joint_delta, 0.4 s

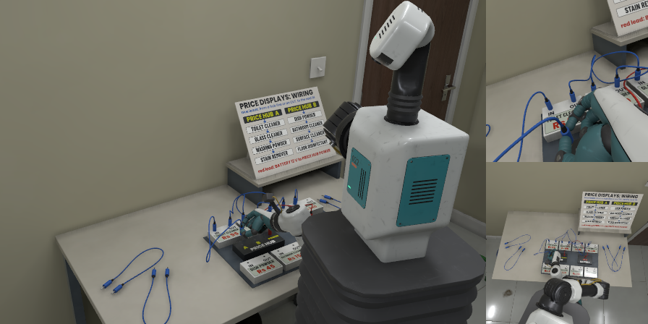R joints -49 19 120 -54 -60 160, 222 -408 83, 75 -17 -64, -20 -98 2, 2, tips 18 34 106, 18 57 108, 7 45 62, -10 43 56, -22 42 51. Torso joints 430. Base. Camera 528 787 899, -23 -88 -42, -97 24 2

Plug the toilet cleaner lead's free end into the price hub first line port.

R505504462499520534498t500505498i501494496m500500500r500500500l501499501 B500500500
